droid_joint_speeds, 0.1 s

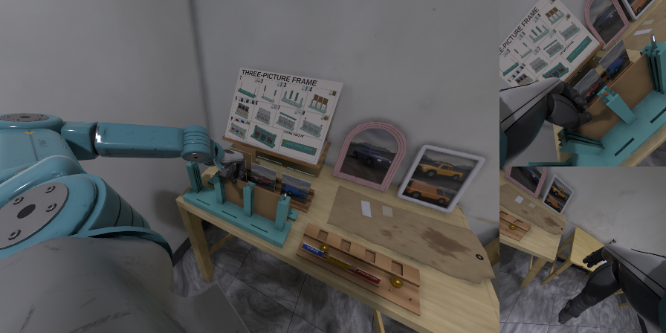R joints 63 90 -46 139 69 -73 53, 396 -334 283, 0 0 -100, 100 0 0, 96, tips 15 -12 123, 21 106 124, 4 106 125. L joints 108 104 -119 126 46 -49 55, 386 465 156, 4 -1 -100, -96 -27 -4, 0, tips 17 -42 123, 22 -55 124, 4 -54 122. Torso joints 317. Base. Head 51 39. Camera 119 66 605, 49 60 -63, 77 -64 0

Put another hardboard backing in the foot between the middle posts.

[0.00, 0.00, 0.00, 0.00, 0.00, 0.00, 0.00, 0.00, 0.000, 0.000, 0.000, 0.000, 0.000, 0.000, 0.000, 0.000, 0.000, 0.00, 0.00, 0.00, 0.00, 0.00, 0.00, 0.00, 1.00, -0.017, 0.177, 0.049, 0.008, -0.114, 0.030, -0.004, -0.106, 0.040, 0.000, 0.000, 0.000, 0.00, 0.00, 0.00]
